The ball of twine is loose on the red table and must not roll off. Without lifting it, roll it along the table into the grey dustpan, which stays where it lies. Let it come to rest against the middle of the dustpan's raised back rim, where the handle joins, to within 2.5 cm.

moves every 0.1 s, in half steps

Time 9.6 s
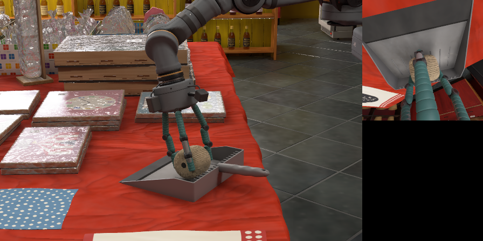C518 R505638591524595482505517598081e536540623

R523484487497500492500
R526480485494502489500
R524482489496502488500
R520486489497500492500
R518492488499498496500
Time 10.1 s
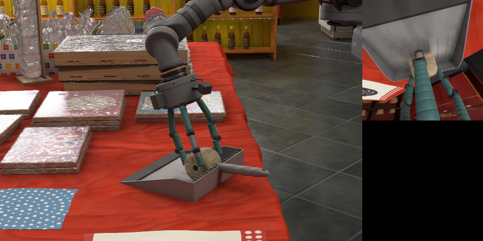C518 R511633587531593479507520598084e537537622

R517496489
R515500490500500497500
hold
R504500499
hold
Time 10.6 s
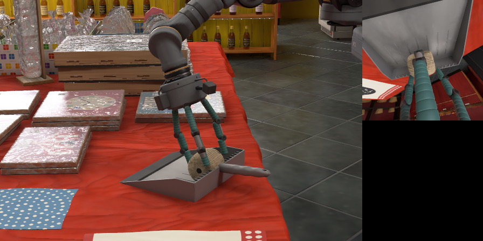C518 R514633586533592479507520598085e537536621

hold
hold
R500500500500500500522
hold
hold
